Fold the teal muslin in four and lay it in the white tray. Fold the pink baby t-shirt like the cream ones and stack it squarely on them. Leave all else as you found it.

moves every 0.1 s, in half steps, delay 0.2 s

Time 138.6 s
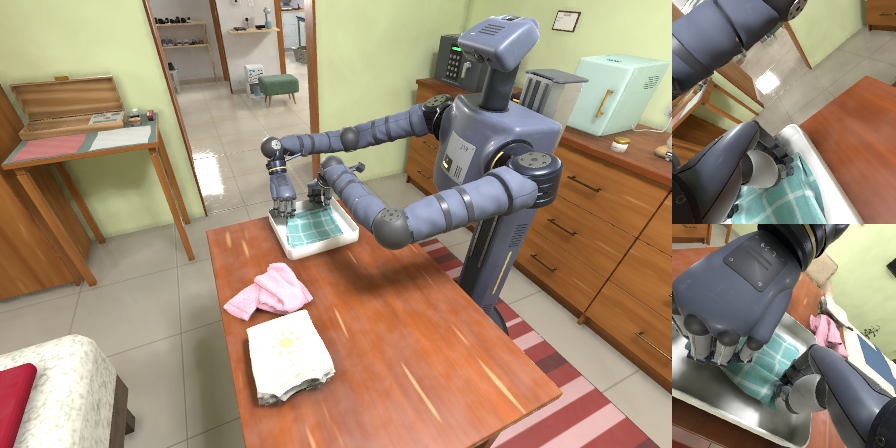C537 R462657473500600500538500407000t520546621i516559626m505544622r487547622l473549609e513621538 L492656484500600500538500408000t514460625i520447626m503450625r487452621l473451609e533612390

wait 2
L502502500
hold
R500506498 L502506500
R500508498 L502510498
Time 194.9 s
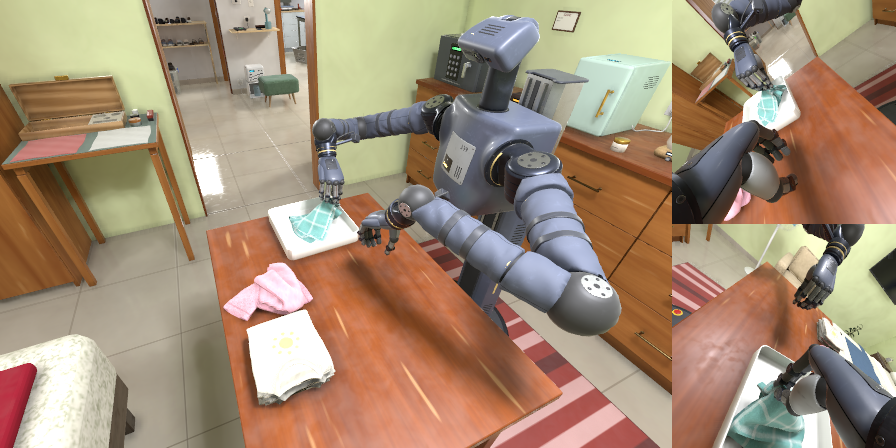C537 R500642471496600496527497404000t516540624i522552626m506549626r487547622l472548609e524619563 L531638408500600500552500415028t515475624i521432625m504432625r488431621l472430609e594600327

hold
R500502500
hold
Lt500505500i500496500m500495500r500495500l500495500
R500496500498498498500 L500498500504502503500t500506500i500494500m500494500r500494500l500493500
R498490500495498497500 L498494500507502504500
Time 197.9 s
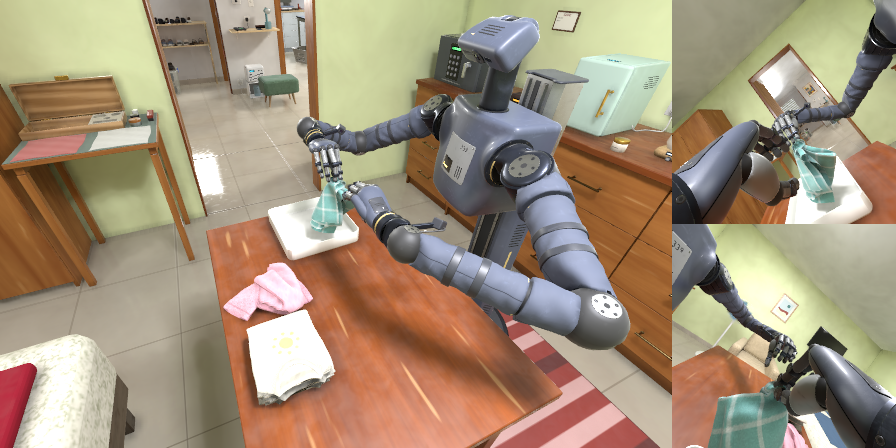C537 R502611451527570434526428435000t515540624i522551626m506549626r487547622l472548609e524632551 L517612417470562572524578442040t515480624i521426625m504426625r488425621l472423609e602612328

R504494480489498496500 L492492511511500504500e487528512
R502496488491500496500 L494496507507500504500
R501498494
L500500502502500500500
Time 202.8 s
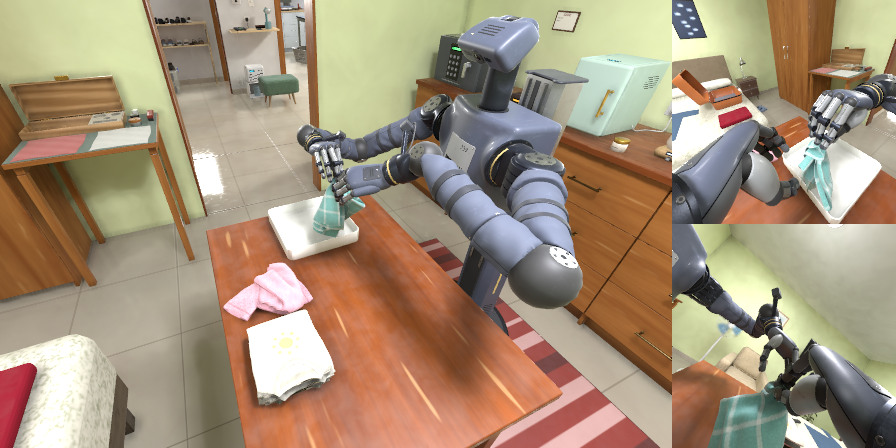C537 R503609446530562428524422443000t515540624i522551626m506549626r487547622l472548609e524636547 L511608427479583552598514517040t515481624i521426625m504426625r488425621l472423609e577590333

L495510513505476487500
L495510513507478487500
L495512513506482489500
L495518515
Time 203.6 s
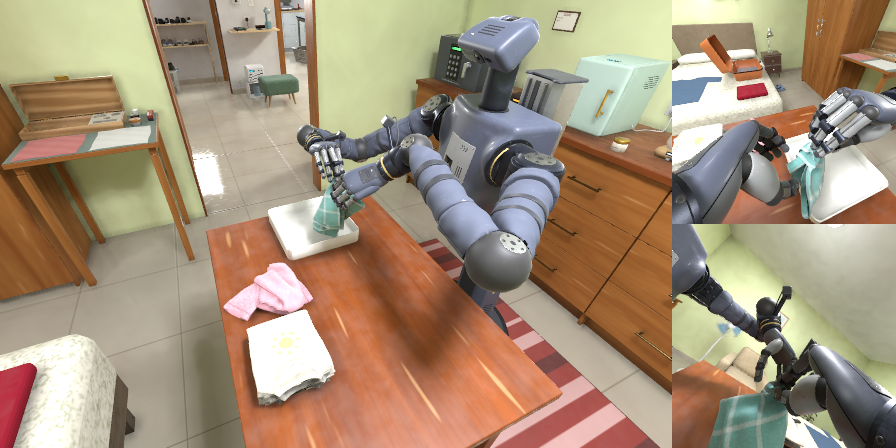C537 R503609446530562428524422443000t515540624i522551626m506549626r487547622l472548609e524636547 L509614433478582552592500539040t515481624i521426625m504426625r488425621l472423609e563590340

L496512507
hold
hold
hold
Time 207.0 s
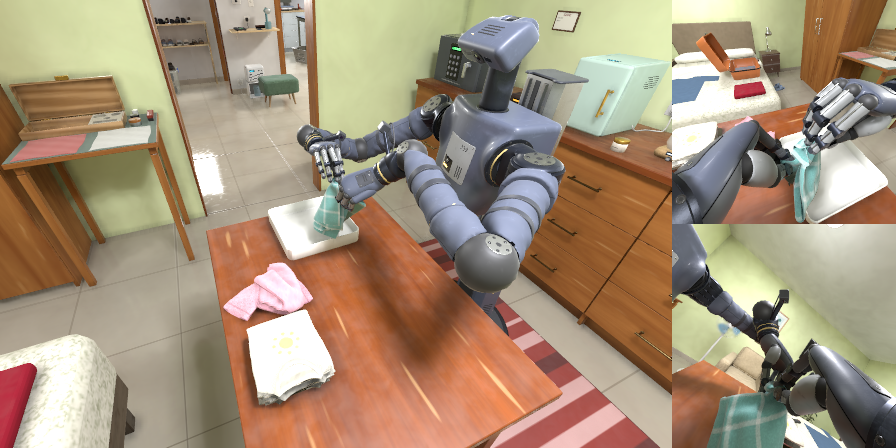C537 R503609446530562428524422443000t515540624i522551626m506549626r487547622l472548609e524636547 L508617435478582553593500538000t513458624i522447626m503451625r488453622l472451609e561592342

hold
Rt504532484i497479490m499489494
Rt503525490i498483493m498491496
Rt502518494i498487495m499493497
Rt502514495i499489496m501494497
Rt502512496i501490496m501495497
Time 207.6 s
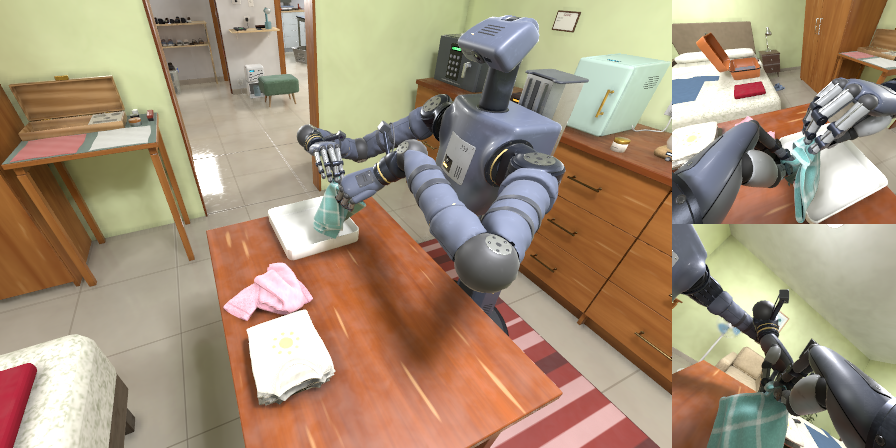C537 R503609446530562428524422443000t514540624i519552626m503548626r487547622l472548609e524636547 L508617435479582553593500538000t513458624i522447626m503451625r488453622l472451609e561592342

Rt501510497i500491497m501495498
Rt501508498i500492498m501496498
Rt501508498i500494498
Rt501507498m500497498
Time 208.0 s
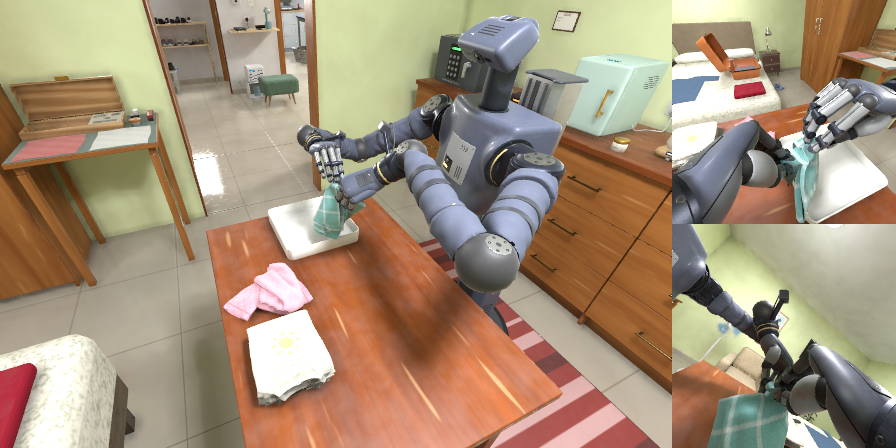C537 R503609446530562428524422443000t514538625i521551626m504548626r487547622l472548609e524636547 L508617435479582553593500538000t513458624i522447626m503451625r488453622l472451609e561592342

hold
Rt501506498i499495498 L500504498
L501504496
L504506493
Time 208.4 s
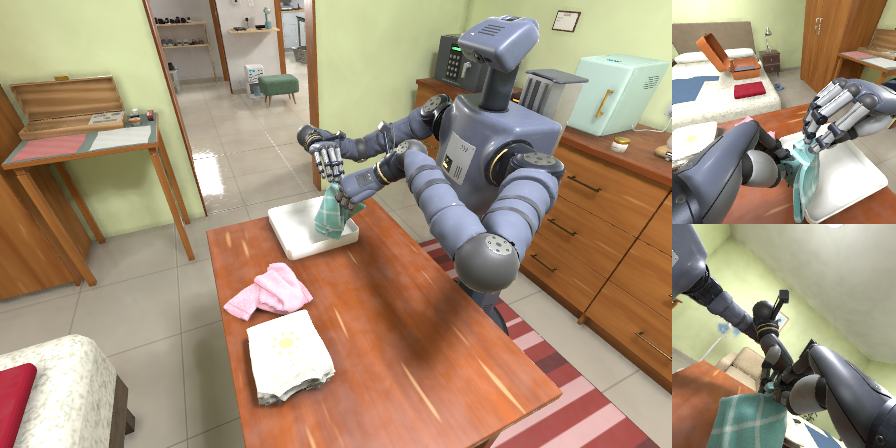C537 R503609446530562428524422443000t515537625i521551626m504548626r487547622l472548609e524636547 L508617435479582553593500538000t513458624i522447626m503451625r488453622l472451609e561593342

Ri500496499 L504506491
L504506491
L504506491
L504508491e512490490
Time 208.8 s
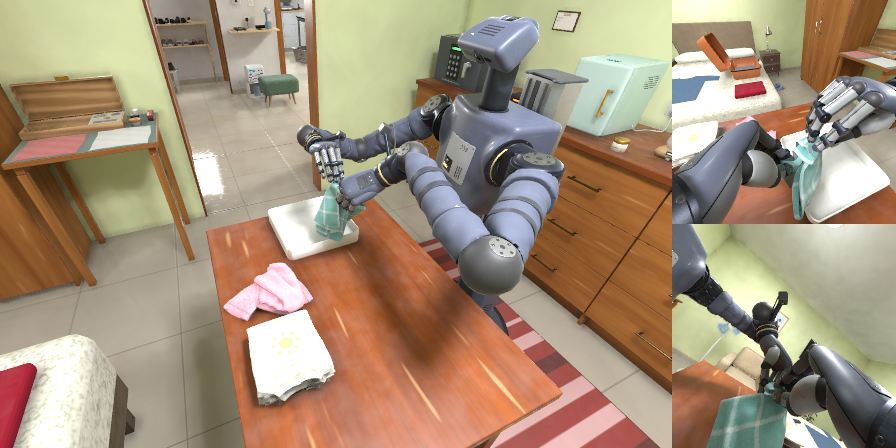C537 R503609446530562428524422443000t514536625i521550626m504548626r487547622l472548609e524636547 L508618433479582553593500538000t513458624i522447626m503451625r488453622l472451609e563593340

L506508491
L506506491
L504508491
Rt501506499 L502508490
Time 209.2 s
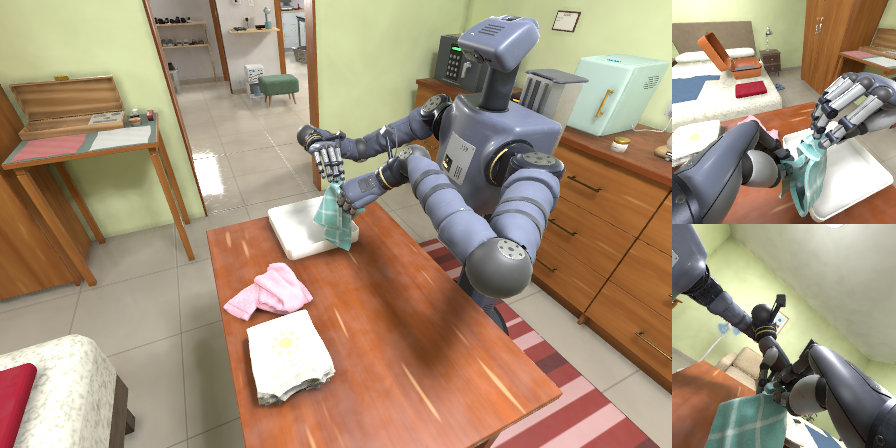C537 R503609446530562428524422443000t515537625i522550626m504548626r487547622l472548609e524636547 L509619431478582553593500538000t513458624i522447626m503451625r488453622l472451609e566593338

L504508491
L504506489
L504506489
L504508491
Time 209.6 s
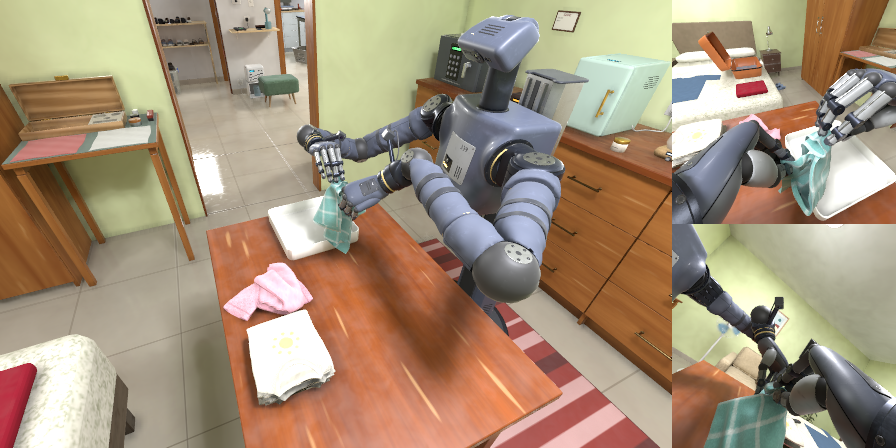C537 R503609446530562428524422443000t515537625i522550626m504548626r487547622l472548609e524636547 L510620429478582552593500538000t513458624i522447626m503451625r488453622l472451609e569593337

L504508491
L504508491
L504506491
L504506491
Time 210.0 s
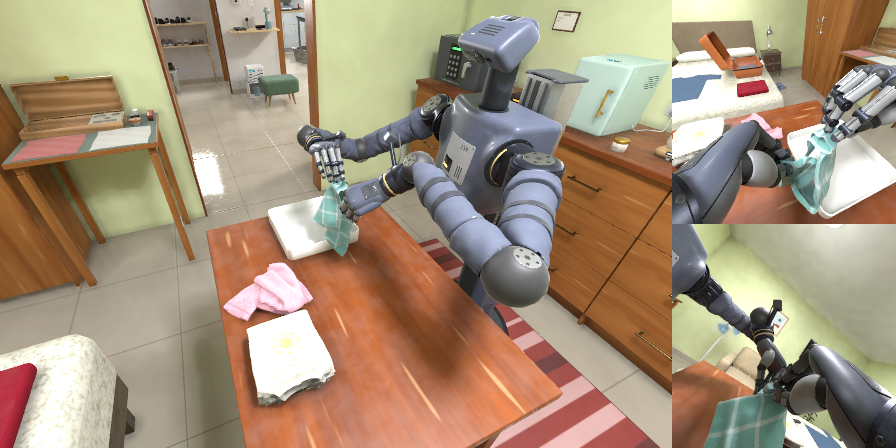C537 R503609446530562428524422443000t515537625i522550626m504548626r487547622l472548609e524636547 L511621427478582553593500538000t513458624i522447626m503451625r488453622l472451609e572594335

L504508491
L504508491
L504506493
L503504495
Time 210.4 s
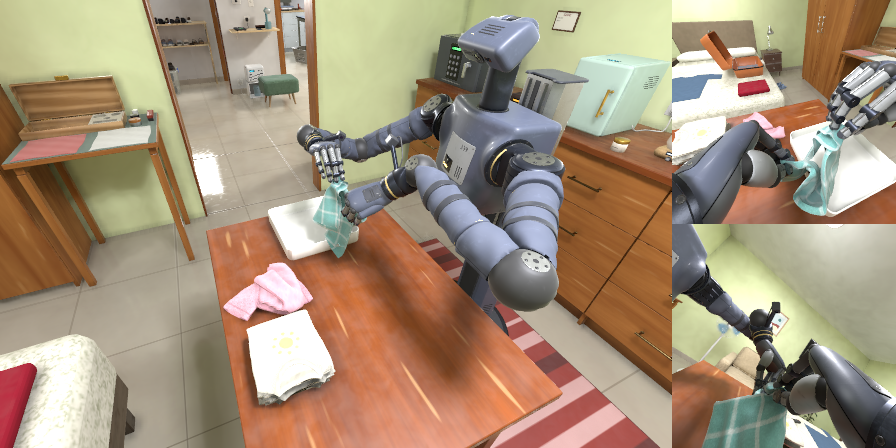C537 R503609446530562428524422443000t515537625i522550626m504548626r487547622l472548609e524636547 L512622425478582552593500538000t513458624i522447626m503451625r488453622l472451609e574595334

L503504496
hold
hold
hold
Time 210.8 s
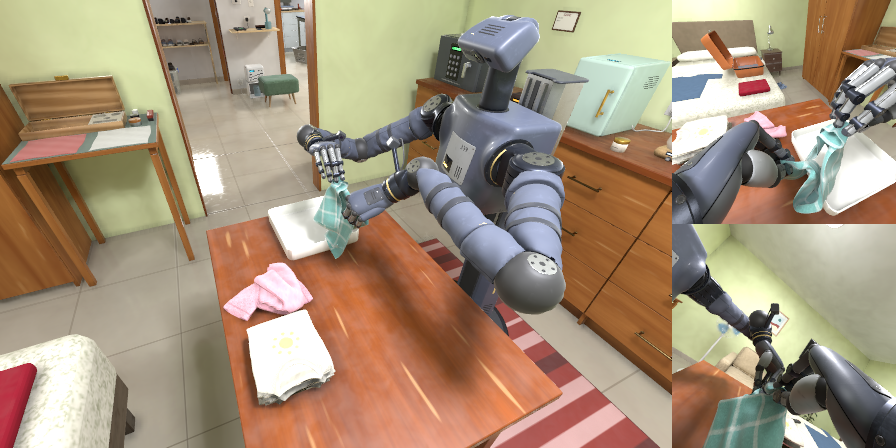C537 R503609446530562428524422443000t515537625i522550626m504548626r487547622l472548609e524636547 L512623424478582553593500538000t513458624i522447626m503451625r488453622l472451609e575595333

hold
hold
hold
Rt502515495i499492497m501496498
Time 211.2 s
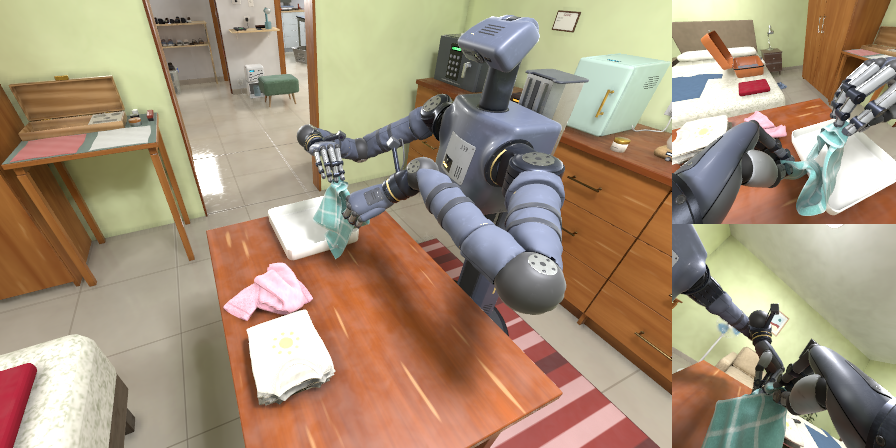C537 R503609446530562428524422443000t515537625i522550626m504548626r487547622l472548609e524636547 L512623424478582553593500538000t513458624i522447626m503451625r488453622l472451609e575595333

Rt503527489i498485494m501492496
Rt505537481i497479490m501489494
Rt505538480i497478489
Rm501489493
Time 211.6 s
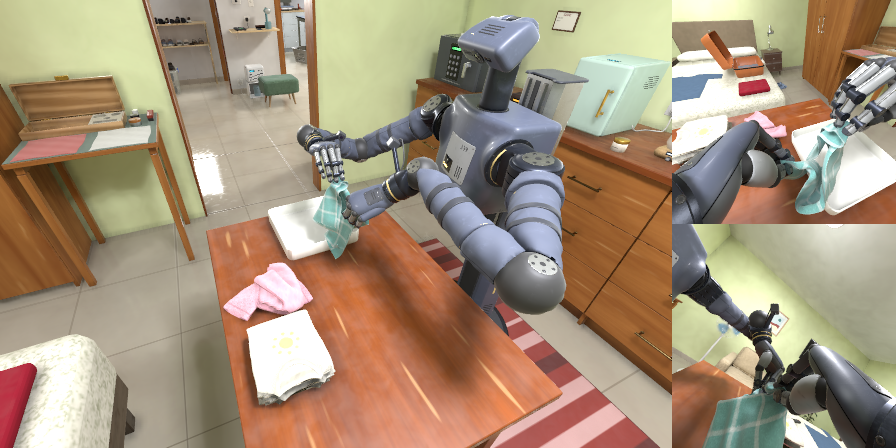C537 R503609446530562428524422443000t514538625i521550625m504548626r487547622l472548609e524636547 L512623424478582553593500538000t513458624i522447626m503451625r488453622l472451609e575595333

hold
hold
L501500494498500500500
L504494491
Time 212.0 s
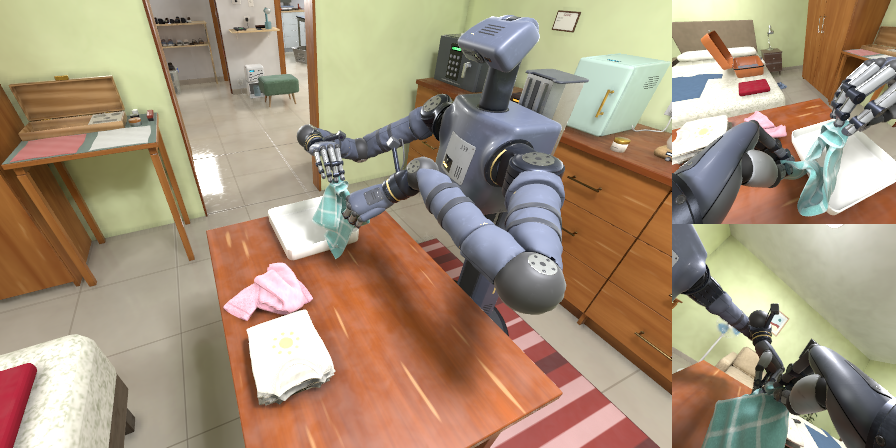C537 R503609446530562428524422443000t515539624i522551626m503548625r487547622l472548609e524636547 L512623424478582553593500538000t513458624i522447626m503451625r488453622l472451609e575595333

R500502502m503489494 L505488485498500498500
R498500502 L506484479496500497500
R498500502 L505482475496500499500
R498500502 L508482473496500499500
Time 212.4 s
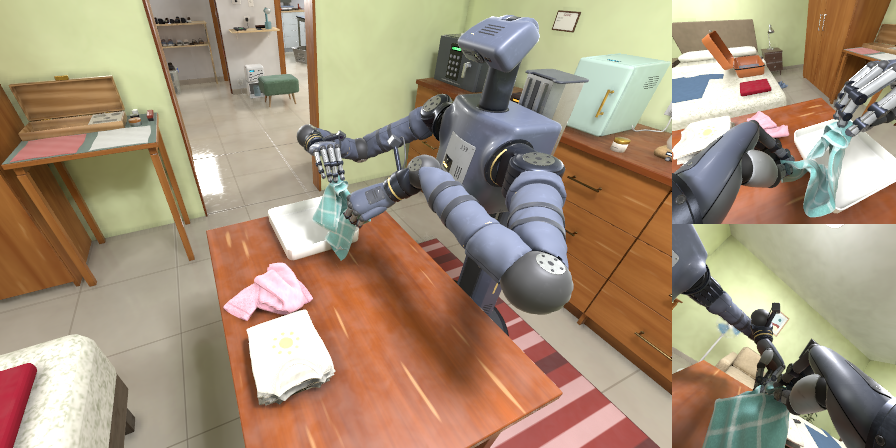C537 R503609446530562428524422443000t515539624i521551626m502547625r487547622l472548609e524636547 L513620421480584551593500538000t513458624i522447626m503451625r488453622l472451609e578593332

R498500502 L508482471496500499500
R497500504 L508482471494500499500
R497500504 L508484471495500497500
R497500504 L508484469496500497500
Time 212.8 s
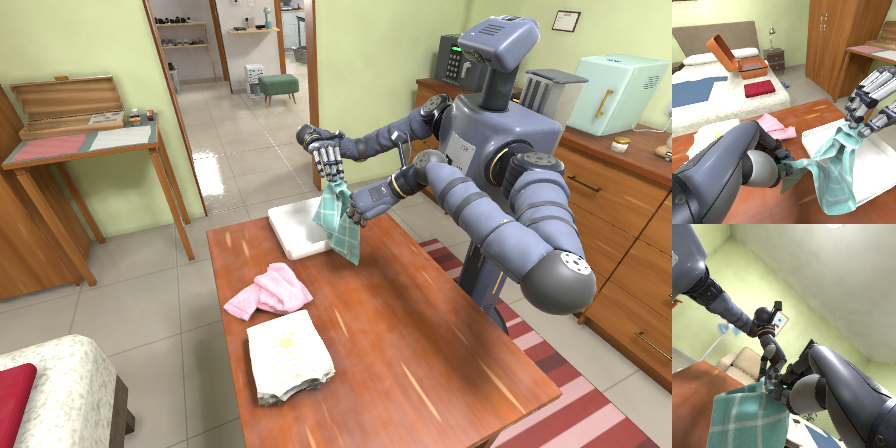C537 R502608446530562428524422443000t515539624i521551626m502547626r487547622l472548609e524635547 L515616415480585548593500538000t513458624i522447626m503451625r488453622l472451609e584591330

R498500502 L508486469496500497500
R498500502 L508488469496500497500
R497500504 L508488469494500499500
R495500503 L506488469494500499500
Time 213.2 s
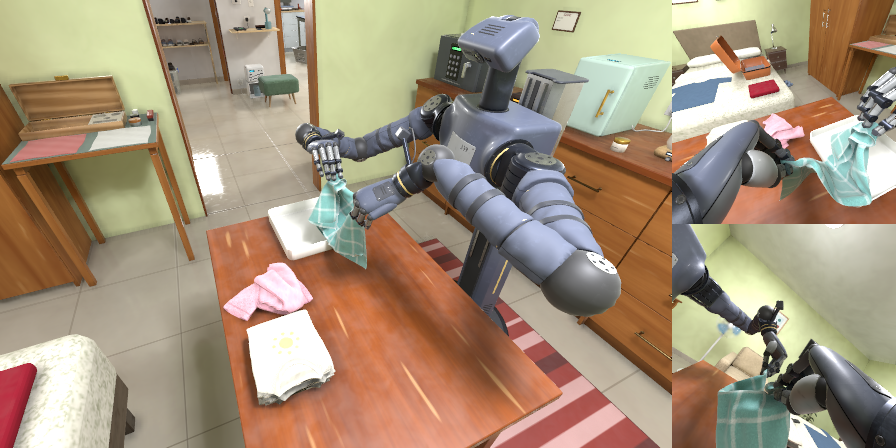C537 R502608447530562428524422443000t515539624i521551626m502547626r487547622l472548609e524635547 L517612408482587546593499538000t513458624i522447626m503451625r488453622l472451609e591589328

R495500503 L508490469495500497500
R497500504 L508492469495500497500
R497500504 L509492467493500496500
R497500505 L509492467492500498500
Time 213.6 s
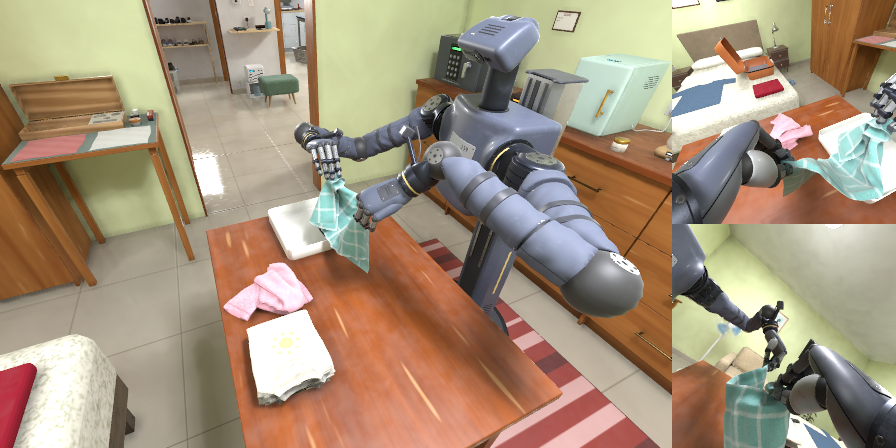C537 R501607448530562428524422443000t515539624i521551626m502547626r487547622l472548609e524635547 L519610401483589542593499538000t513458624i522447626m503451625r488453622l472451609e596588327

R497500505 L509492467492500498500
R497500504 L509494467493500496500
R495500503 L509496467493500496500
R495500505 L509496467493500496500
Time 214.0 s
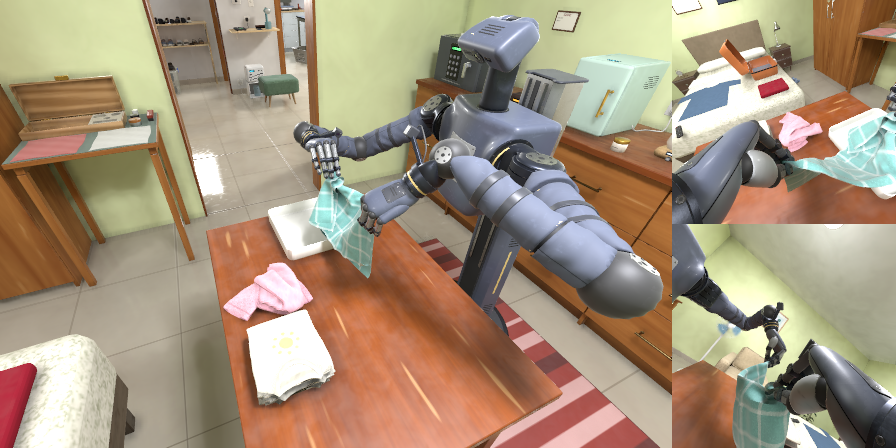C537 R500607449530562428524422443000t515539624i521551626m502547626r487547622l472548609e523634547 L521608394485592537593500538000t513458624i522447626m503451625r488453622l472451609e602588326

R495500505 L508496469495500497500
R497500504 L507498475494500499500
R497500504 L504500482496500499500
L502500488496500499500
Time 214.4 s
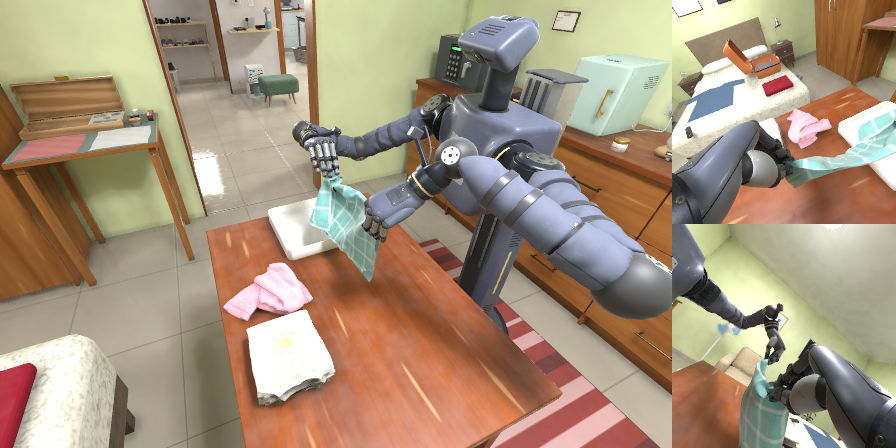C537 R499606449530562427524421443000t515539624i521551626m502547626r487547622l472548609e523634548 L523607387487594533593500538000t513458624i522447626m503451625r488453622l472451609e606588325

hold
L500502498
hold
hold
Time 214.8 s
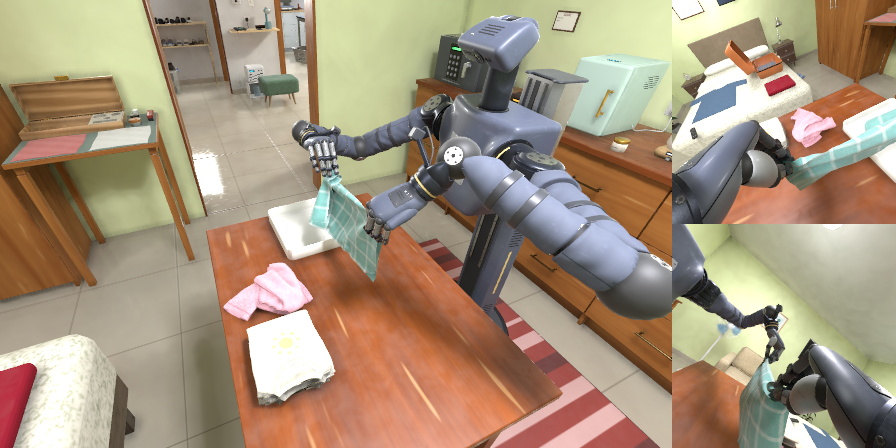C537 R499606450530562428524422443000t515539624i521551626m502547626r487547622l472548609e523634548 L523606386487594531593500538000t513458624i522447626m503451625r488453622l472451609e607588325

hold
hold
hold
hold
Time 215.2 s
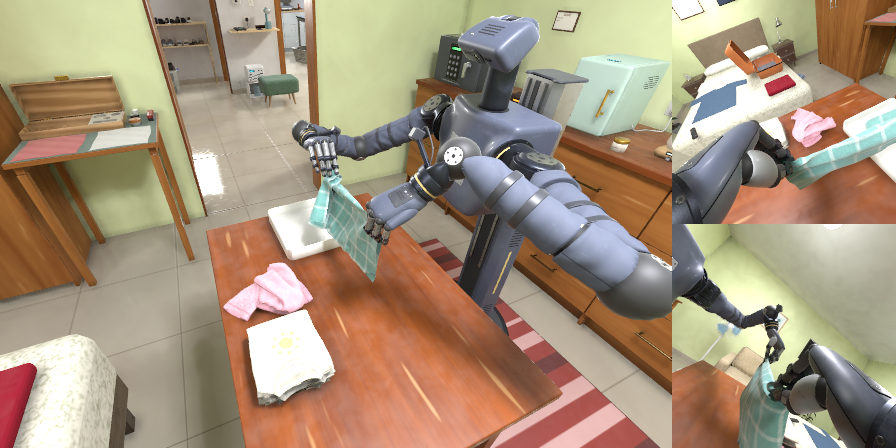C537 R499606450530562428524422443000t515539624i521551626m502547626r487547622l472548609e523634548 L523607386487594531593500538000t513458624i522447626m503451625r488453622l472451609e607588325

hold
B499500502
B493500512
B483500528
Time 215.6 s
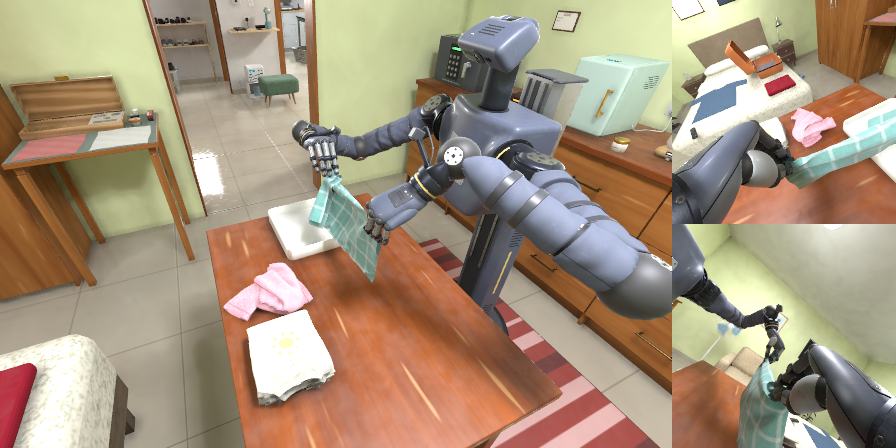C537 R499606450530562428524422443000t515539624i521551626m502547626r487547622l472548609e523634547 L523607385487594531593500538000t513458624i522447626m503451625r488453622l472451609e607588325

R507500497502498502500 L507500497 B473499545
B466498558
B461498567
L502502501502498501500 B458497569
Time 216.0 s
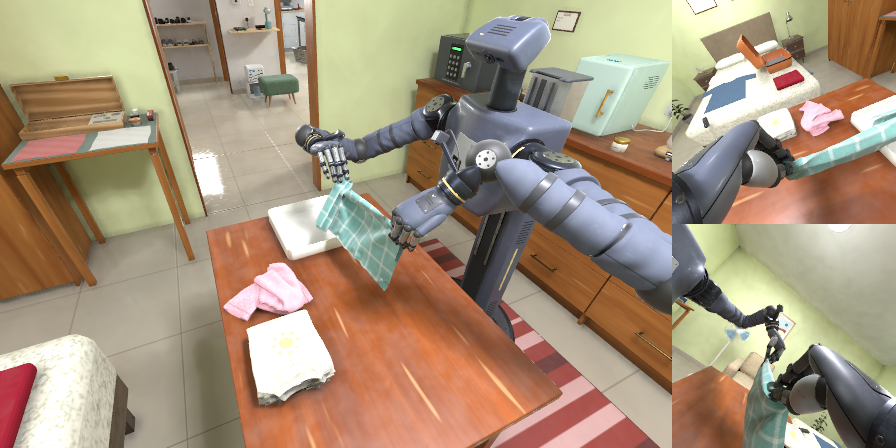C537 R512606438539563432531422446000t515539624i521550626m502547626r487547622l472548609e524634538 L543607377484594529587500549000t513458624i522447626m503451625r488453622l472451609e634588328

R499502502 L501502503 B458497570
B460498565
B465498556
B472499545
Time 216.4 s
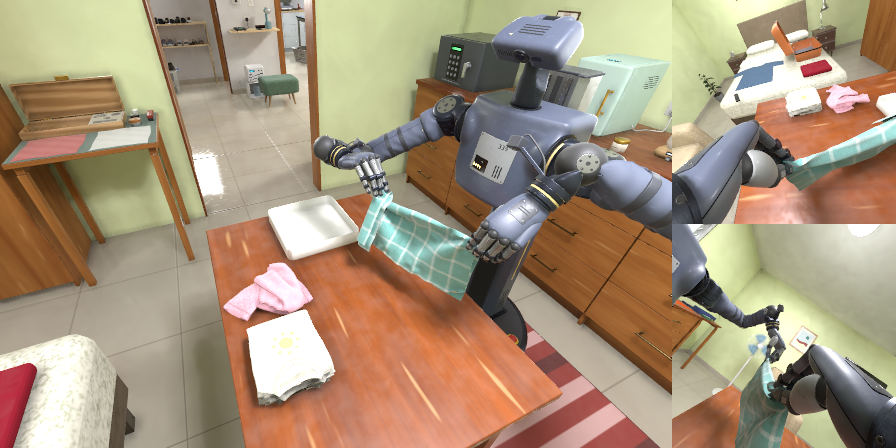C537 R537606423551563442542422453000t514539624i521550626m502547626r487547622l472548609e528634523 L580606370477594526575500566000t513458624i522447626m503451625r488453622l472451609e679588340

R494504501 L494504501 B482499530
L493504500 B492500512
R492504501 L491504499500502497500
hold
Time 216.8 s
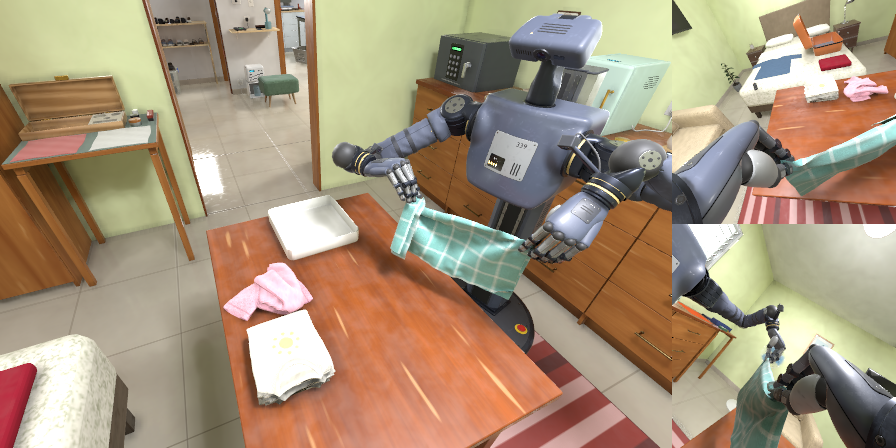C537 R550606418557563447546422458000t514539624i521550626m502547626r487547622l472548609e531634516 L598606369475594524568500573000t513458624i522447626m503451625r488453622l472451609e699588349

hold
hold
hold
hold
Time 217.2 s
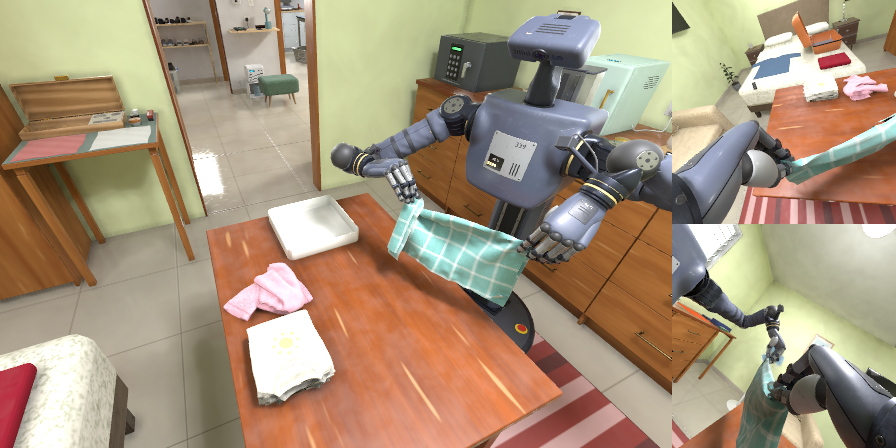C537 R549606418557563447546422457000t514539624i521550626m502547626r487547622l472548609e531634517 L597607369476594524569499572000t513458624i522447626m503451625r488453622l472451609e698588348

hold
hold
hold
R496502499503504500500 L492502497500502500500
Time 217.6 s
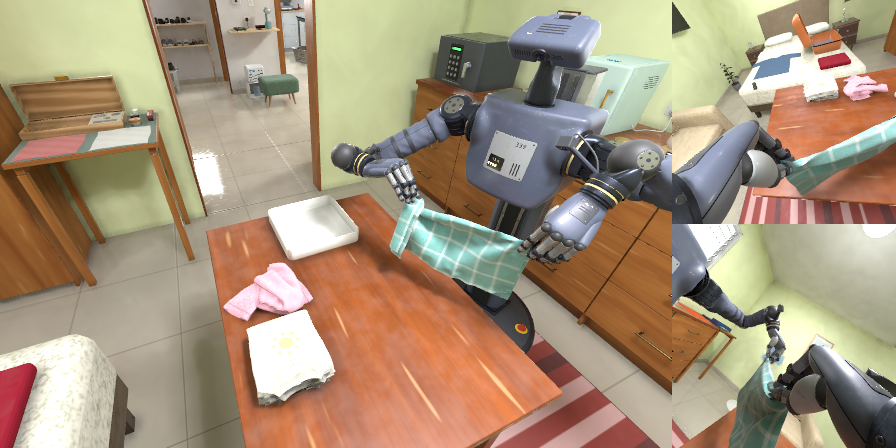C537 R549606418557563447546422457000t514539624i521550626m502547626r487547622l472548609e531634517 L597607369476594524569499572000t513458624i522447626m503451625r488453622l472451609e698588348

R491502499504506498500 L480502493500504500500
R486502500505510496500 L468504490500506500500
R481502499507514497500 L462504488500508500500
R478502497510518497500 L456502483500508500500
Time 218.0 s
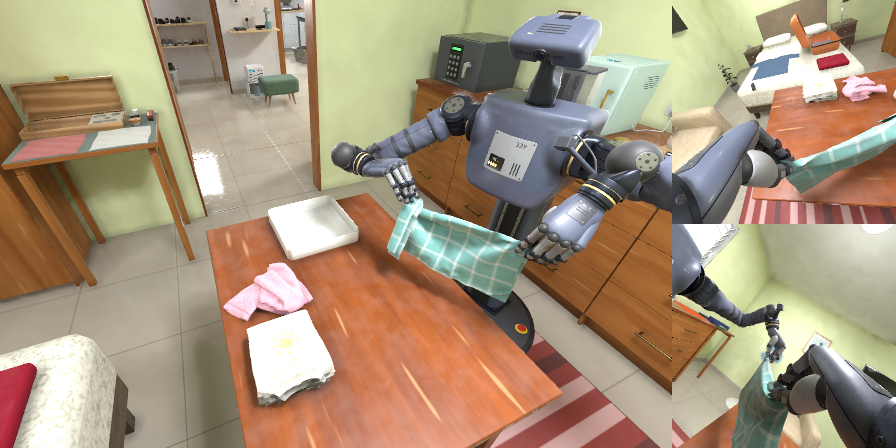C537 R547606418555563446543423453000t514539624i521550626m502547626r487547622l472548609e531633518 L593607368477594524571499570000t513458624i522447626m503451625r488453622l472451609e695588347

R478502497510520497500 L451502482500510500500
R476502495511520495500 L451504482499510502500
R476502495511518495500 L453504484499510502500
R476502495510520497500 L453504484500510500500
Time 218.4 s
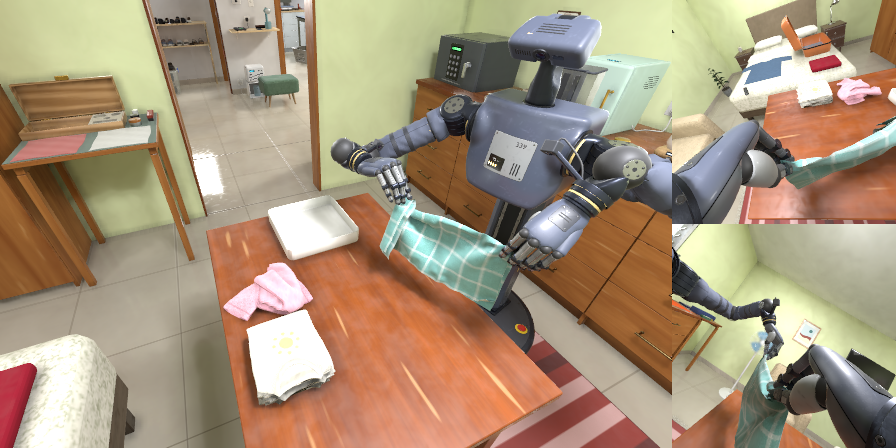C537 R542606417549566443534425443000t514539624i521550626m502547626r487547622l472548609e530631522 L583607364479594526576499565000t513458624i522447626m503451625r488453622l472451609e686588345

R478502497510520497500 L454504485500510500500
R478502497512520496500 L454504485499510502500
R478502497512520496500 L456504486499510502500
R478502497510520497500 L457504484500512500500e465494497
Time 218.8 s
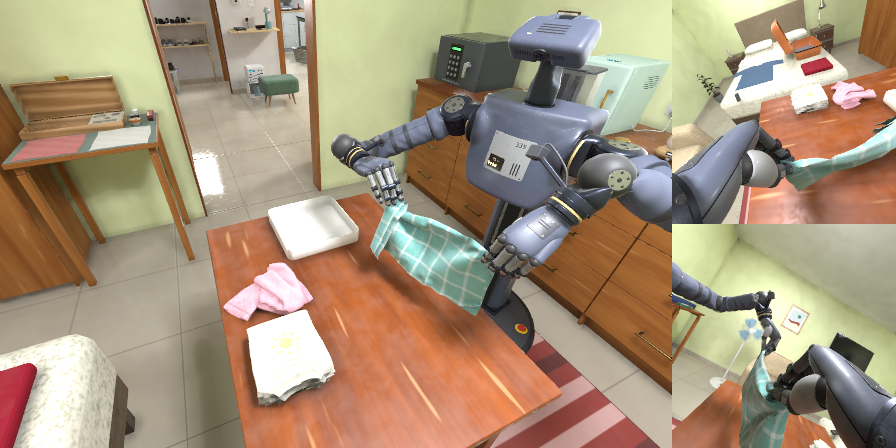C537 R537607416543570442523430433000t514539624i521550626m502547626r487547622l472548609e528628526 L573607361481594528581499559000t513458624i522447626m503451625r488453622l472451609e678589343

R476502495510520497500 L459504485500512500500
R476502495511520495500 L460502487499510502500
R478502497511520495500 L460504487499510502500
R479502495511518495500 L463504486502510501500
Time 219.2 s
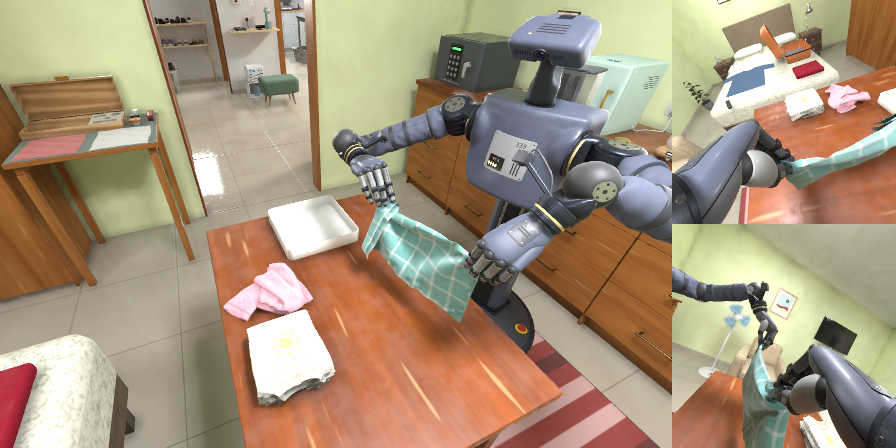C537 R532607415536573442510435425000t515539624i522551626m502547626r487547622l472548609e527624529 L564607357483594529586499552000t513458624i522447626m503451625r488453622l472451609e670589343

R478502497510518497500e489466509 L464504489502510501500
R478504497510520497500e489464512 L465504487499510502500
R478502497510520497500e491470506 L465504487499510502500
R479502495511520495500 L466504488500510500500
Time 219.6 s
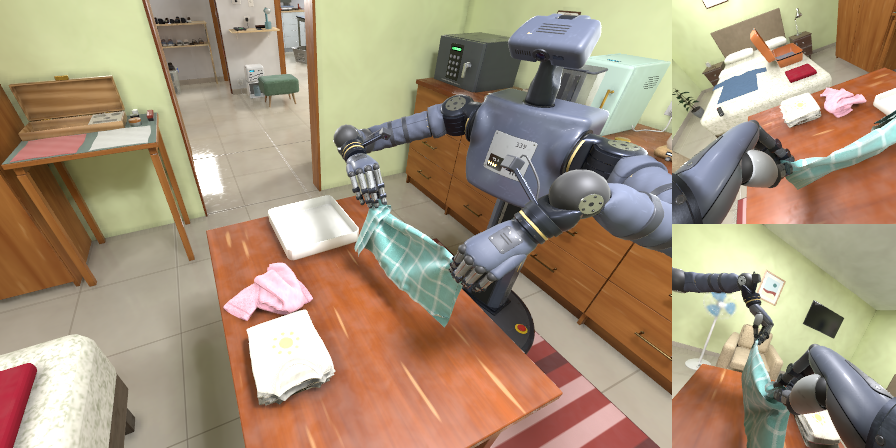C537 R527607414531576443498441419000t515539624i522551626m502547626r487547622l472548609e525618531 L557608354485594531589500545000t513458624i522447626m503451625r488453622l472451609e662590343

R479502495511520495500 L468506490500510500500
R479504495510520493500 L470506491
R478504497508520489500 L473504490497504500500
R478504497505520486500 L474504491
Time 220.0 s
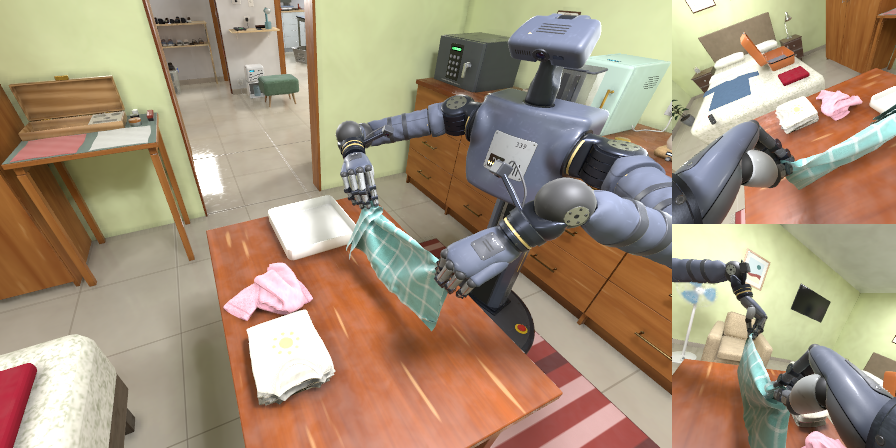C537 R522607412526580445484448416000t515539624i522551626m502547626r487547622l472548609e524614532 L550609352487594532592499539000t513458624i522447626m503451625r488453622l472451609e655590344

R478504497503520485500 L474504491
R478506497504520483500 L476506493
R481506496505518486500 L477506494497500500500
R488504499503510492500 L486504495
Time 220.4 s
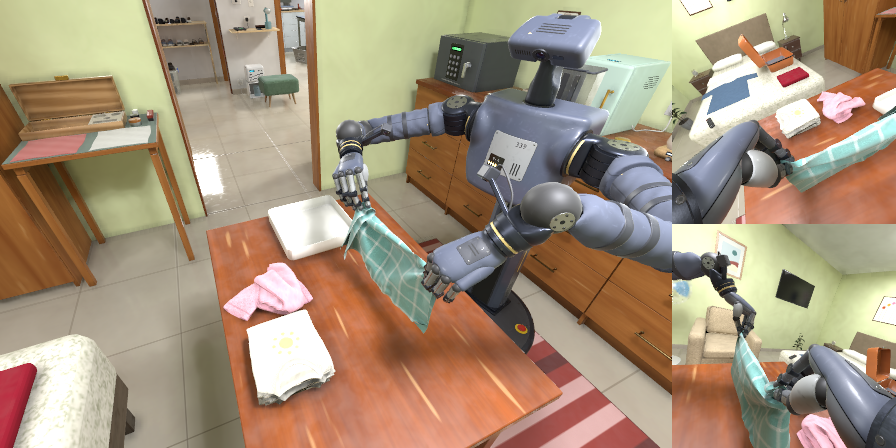C537 R517608411527579444466454418000t515539624i522551626m502547626r487547622l472548609e524613532 L544609350488594531593500538000t513458624i522447626m503451625r488453622l472451609e650590345

hold
hold
hold
L500502500
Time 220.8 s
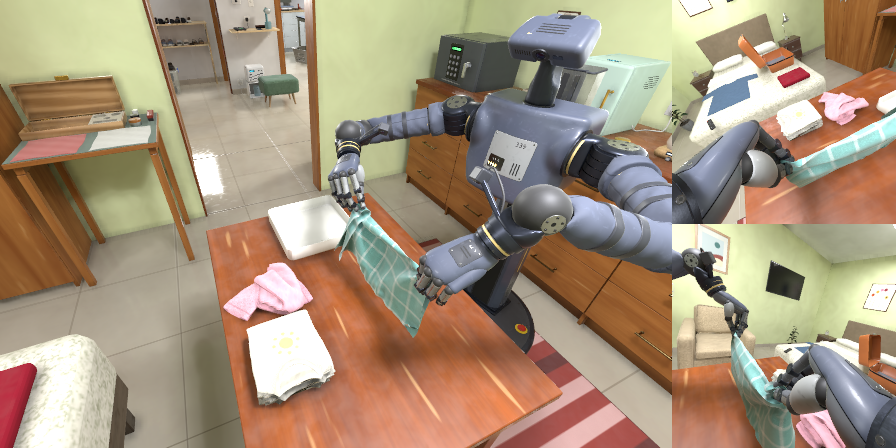C537 R516608411527578444460456419000t515539624i522551626m502547626r487547622l472548609e524612532 L542610350488595530593500538000t513458624i522447626m503451625r488453622l472451609e648590345

hold
R500502500 L499502502
L499502502
hold
